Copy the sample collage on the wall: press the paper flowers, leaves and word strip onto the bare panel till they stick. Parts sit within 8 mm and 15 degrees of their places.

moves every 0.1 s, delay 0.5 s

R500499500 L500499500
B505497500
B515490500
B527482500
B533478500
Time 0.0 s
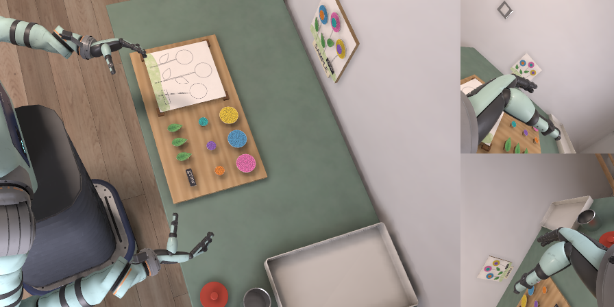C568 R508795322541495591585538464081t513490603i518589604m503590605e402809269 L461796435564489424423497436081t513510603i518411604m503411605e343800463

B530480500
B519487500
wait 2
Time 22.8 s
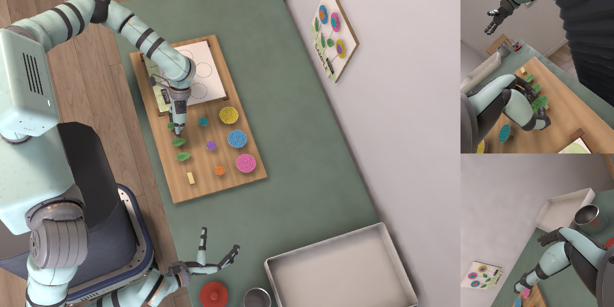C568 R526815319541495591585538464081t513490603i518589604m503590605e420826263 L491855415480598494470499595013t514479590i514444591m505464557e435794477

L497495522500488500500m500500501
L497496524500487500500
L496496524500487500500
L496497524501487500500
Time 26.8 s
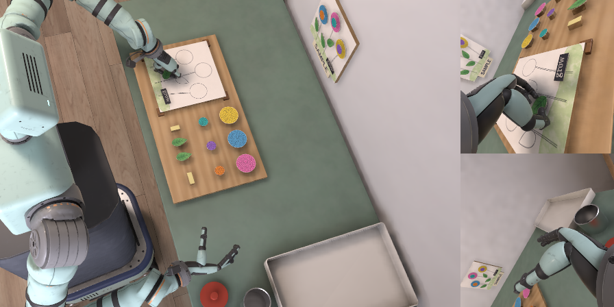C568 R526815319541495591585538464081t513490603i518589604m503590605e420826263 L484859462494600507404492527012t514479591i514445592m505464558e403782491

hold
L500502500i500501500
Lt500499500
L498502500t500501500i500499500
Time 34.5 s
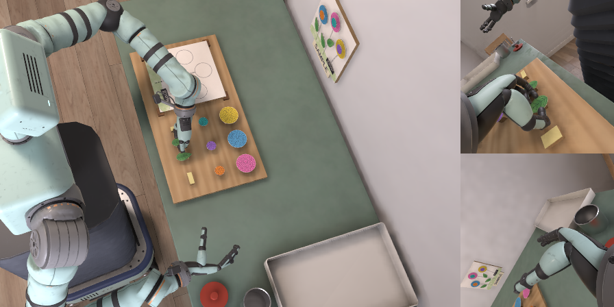C568 R526815319541495591585538464081t513490603i518589604m503590605e420826263 L495858403480598494469500595012t514479590i515445592m505464558e444793470

L499489500
L499492500
hold
hold
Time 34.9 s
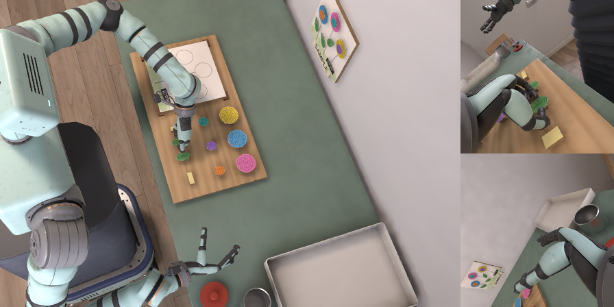C568 R526815319541495591585538464081t513490603i518589604m503590605e420826263 L495858403480598494469500595012t514479590i515445592m505464557e444793470

hold
L499496505500501500500
L499494511500503500500t500498500i500503499
L500493518500506499500
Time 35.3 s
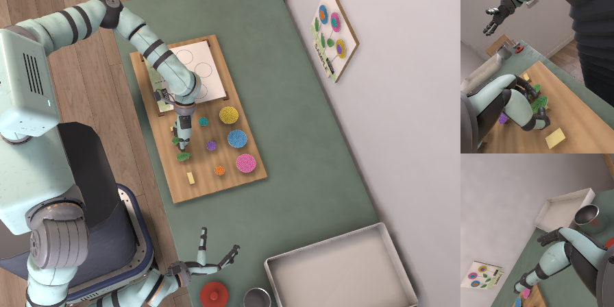C568 R526815319541495591585538464081t513490603i518589604m503590605e420826263 L495855403480598494469500595012t514479590i515445592m505464557e444791471

L500493524500507499500
L500494529500508499500
L501495533500510498500e494494508
L501496534500510498500e495494507
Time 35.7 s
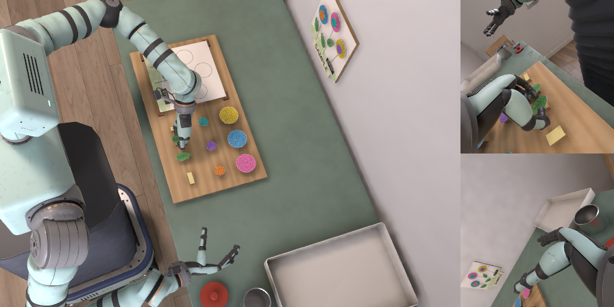C568 R526815319541495591585538464081t513490603i518589604m503590605e420826263 L495854405480598494471500596012t514479591i515445592m505464557e444790472

L500497535500510498500e495494506
L500498535500510498500m500500501e496497504
L501499534500510498500t500499499e498498502
L501500534501510498500
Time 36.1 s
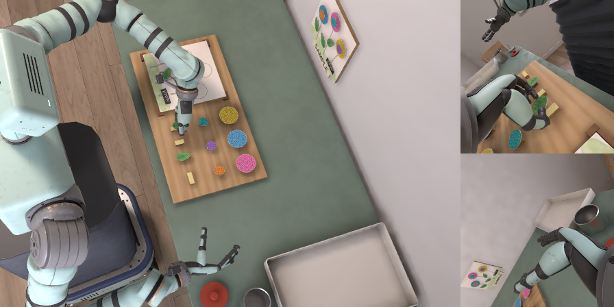C568 R526815319541495591585538464081t513490603i518589604m503590605e420826263 L495852418482598496484501599012t514479591i514445592m505464557e441788475

L501500534501510498500
L500502534500510498500
L500503534500510498500
L500504530501509498500
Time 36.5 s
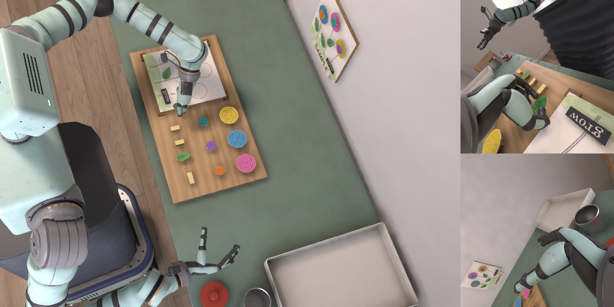C568 R525815319541495591585538464081t513490603i518589604m503590605e420826263 L495851433485599498499502600011t514478591i515446592m505464558e438787478

L500505525501508498500
L500505518501506498500
L500504511501504499500
L500502506
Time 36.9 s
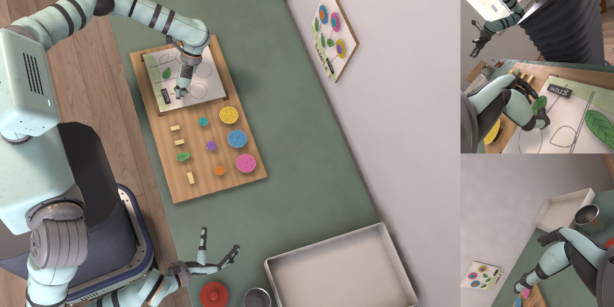C568 R526815319541495591585538464081t513490603i518589604m503590605e420826263 L495853449488599500515502599011t514478591i515446592m505464558e438787478

hold
hold
hold
hold
